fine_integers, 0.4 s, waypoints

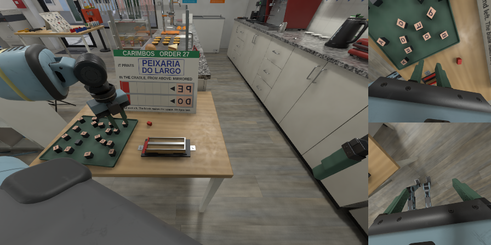R 400 -220 214, 0 0 -100, 0 -100 0, 110. L 418 398 96, 1 0 -100, 93 -37 1, 30. Base. Camera 211 33 440, 64 29 -71, 41 -91 0
40020,-21969,21431,31396,7,-38,11000,41756,39821,9558,25937,17673,178,2956,0,0,0

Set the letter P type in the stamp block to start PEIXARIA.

40032,-21969,21425,31391,8,-37,11000,43166,46555,9534,17756,25901,119,2956,3,5,-1
